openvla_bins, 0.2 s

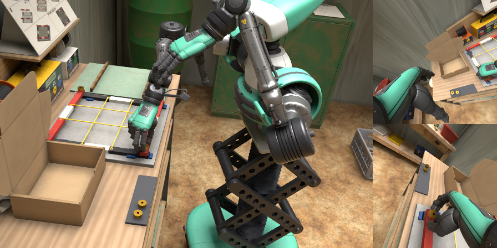R -135 67 1293, -10 82 56, -42 48 -77, 30, tips 15 25 124, 24 69 125, 6 70 125, -10 40 65, -21 39 59. L -12 -105 945, -9 83 55, 98 -2 20, 96, tips 15 12 123, 21 -106 124, 4 -106 125, -13 -107 122, -28 -104 102. Base. Camera 1701, 9 -83 -55

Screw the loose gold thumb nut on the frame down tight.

127 128 128 134 72 91 80 128 128 128 128 128 128 128 128 128 128 128 128 128 128 128 128 128 128 128 128 128 255 128 128 128 128 128 128 128 128 128 128 128 128 128 128 128 128 128 128
